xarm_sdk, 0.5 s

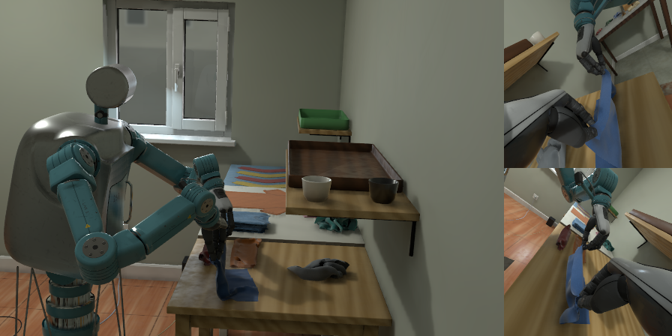R 462 -178 132, 4 10 -99, 39 92 10, 0, tips 14 39 125, 18 51 126, 6 50 127. L 464 2 131, 7 -8 -99, -60 79 -10, 0, tips 15 -42 123, 20 -55 125, 4 -52 123. Base. Camera 614 -1772 710, -4 98 -21, 100 4 4
right.set_servo_cartesian([461.9, -178.3, 131.7, 174.0, -0.2, 157.1])
right.set_gripper_position(0)
right.move_thumb(13.7, 38.7, 125.2)
right.move_index(18.2, 51.2, 125.6)
right.move_middle(6.4, 49.7, 126.6)
left.set_servo_cartesian([464.1, 1.6, 131.1, -174.1, 0.3, -142.9])
left.set_gripper_position(0)
left.move_thumb(15.1, -42.1, 122.8)
left.move_index(20.1, -55.5, 125.2)
left.move_middle(3.7, -52.2, 123.3)
base.move(0.0, 0.0, 0.0)

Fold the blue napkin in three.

right.set_servo_cartesian([464.0, -176.7, 130.8, 174.1, -0.1, 157.1])
right.move_thumb(17.6, 63.6, 115.4)
right.move_index(19.4, 36.3, 119.4)
right.move_middle(5.2, 39.5, 121.0)
left.set_servo_cartesian([464.6, 3.5, 129.3, -174.5, 0.0, -142.9])
left.move_thumb(17.6, -57.9, 115.9)
left.move_index(19.7, -42.2, 119.8)
left.move_middle(4.0, -48.8, 121.6)
